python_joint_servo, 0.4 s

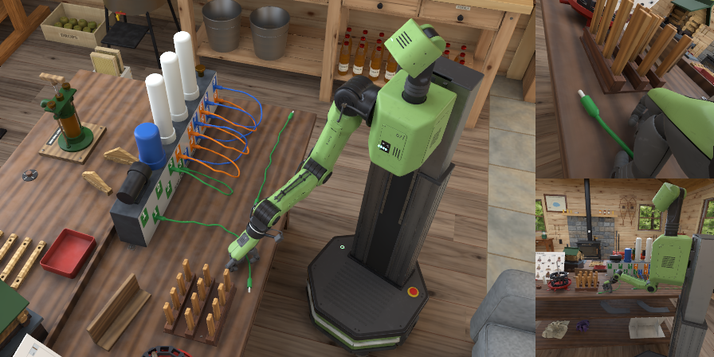R joints 6 11 100 -70 27, 523 -243 796, 3 8 -100, 92 -39 0, 25, tips 16 19 106, 16 76 107, 6 43 74, -10 40 66. Torso joints 726. Base. Camera 1197 396 2345, -50 -40 -76, -63 78 0
arm.servo_j([0.103, 0.196, 1.741, -1.223, 0.476])
arm.gripper.move(0.025)
arm.move_thumb(0.016, 0.019, 0.106)
arm.move_index(0.016, 0.076, 0.107)
arm.move_middle(0.006, 0.043, 0.074)
arm.move_ring(-0.010, 0.040, 0.066)
torso.move(0.726)
base.move(0.000, 0.000, 0.000)

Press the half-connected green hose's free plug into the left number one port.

arm.servo_j([0.089, 0.205, 1.808, -1.238, 0.468])
arm.gripper.move(0.008)
arm.move_thumb(0.017, 0.026, 0.105)
arm.move_index(0.017, 0.068, 0.106)
arm.move_middle(0.006, 0.043, 0.072)
arm.move_ring(-0.010, 0.040, 0.063)
